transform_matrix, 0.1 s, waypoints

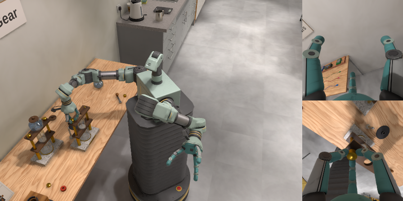R 559 -166 283, 0 -2 -100, -58 -81 2, 20, tips 0 -20 146, 15 9 146, -15 8 147. L 202 627 544, 69 72 -7, 72 -69 0, 142, tips 0 82 147, 71 -41 147, -71 -41 147. Base. Camera 619 1147 1500, -33 -68 -66, -90 44 -1
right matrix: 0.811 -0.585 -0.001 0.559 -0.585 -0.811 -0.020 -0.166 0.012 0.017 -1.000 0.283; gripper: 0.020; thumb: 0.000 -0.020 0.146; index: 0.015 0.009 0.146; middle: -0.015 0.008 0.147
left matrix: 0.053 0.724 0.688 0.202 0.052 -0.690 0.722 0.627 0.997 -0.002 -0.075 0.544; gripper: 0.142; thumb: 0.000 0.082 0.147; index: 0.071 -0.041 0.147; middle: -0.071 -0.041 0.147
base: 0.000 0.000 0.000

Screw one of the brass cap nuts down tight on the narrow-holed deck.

right matrix: 0.811 -0.585 -0.002 0.560 -0.585 -0.811 -0.008 -0.166 0.003 0.008 -1.000 0.274; gripper: 0.006; thumb: 0.000 -0.010 0.142; index: 0.002 0.002 0.139; middle: -0.002 0.001 0.140
left matrix: 0.052 0.724 0.688 0.202 0.052 -0.690 0.722 0.626 0.997 -0.002 -0.073 0.544
base: 0.000 0.000 -0.001
